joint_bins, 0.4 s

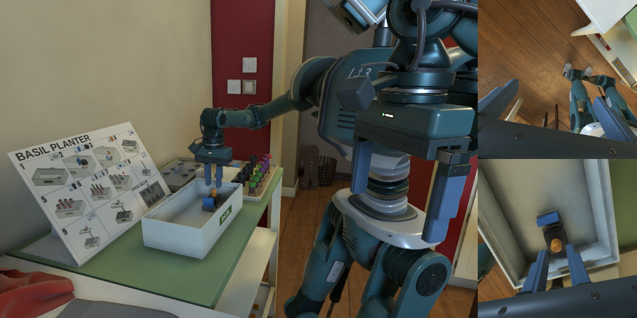R joints 35 60 -43 122 66 -99 -2, 367 -276 93, 2 -1 -100, 79 -62 2, 27. L joints 98 91 -70 139 113 -108 51, 253 330 293, 0 -1 -100, 0 -100 1, 110. Torso joints 475. Base. Camera 507 589 447, -24 -92 -30, -97 25 0

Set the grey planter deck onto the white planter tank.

128 139 145 122 142 124 168 62 128 128 128 128 128 128 128 255 128 128 128 128
